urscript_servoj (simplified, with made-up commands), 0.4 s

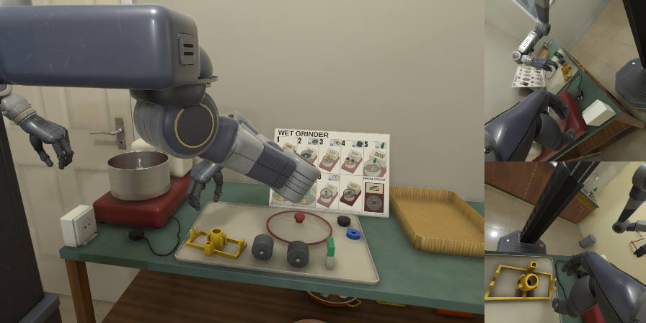R joints 40 61 -74 77 95 -104 -105, 430 -148 134, 6 7 -100, -78 62 0, 53, tips 15 13 124, 24 81 126, 7 81 125, -10 40 66, -21 39 59. L joints 72 48 -49 108 88 -112 -69, 378 279 238, 21 1 -98, 0 100 1, 26, tips 15 -26 124, 24 -67 126, 7 -67 125, -10 -40 66, -21 -39 60. Torso joints 645. Base. Camera -369 -390 542, 93 16 -32, 17 -98 1
right: servoj([0.6906, 1.0662, -1.2927, 1.3425, 1.6629, -1.8081, -1.8409])
right: rq_move(113)
right: set_thumb([0.015, 0.013, 0.124])
right: set_index([0.024, 0.081, 0.126])
right: set_middle([0.007, 0.081, 0.125])
right: set_ring([-0.010, 0.040, 0.066])
right: set_little([-0.021, 0.039, 0.059])
left: servoj([1.2494, 0.8362, -0.8476, 1.8825, 1.5347, -1.9543, -1.2057])
left: rq_move(186)
left: set_thumb([0.015, -0.026, 0.124])
left: set_index([0.024, -0.067, 0.126])
left: set_middle([0.007, -0.067, 0.125])
left: set_ring([-0.010, -0.040, 0.066])
left: set_little([-0.021, -0.039, 0.060])
set_torso([0.645])
set_base([0.000, 0.000, 0.0000])

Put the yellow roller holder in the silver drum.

right: servoj([0.7213, 1.1235, -1.5153, 1.3095, 1.6977, -1.8108, -2.0341])
right: rq_move(114)
right: set_index([0.024, 0.081, 0.125])
right: set_little([-0.021, 0.039, 0.058])
left: servoj([1.2472, 0.8393, -0.8459, 1.8805, 1.5365, -1.9549, -1.2036])
left: set_thumb([0.015, -0.027, 0.124])
left: set_middle([0.007, -0.068, 0.125])
left: set_ring([-0.010, -0.041, 0.066])
set_torso([0.644])
set_base([0.000, 0.000, 0.0003])
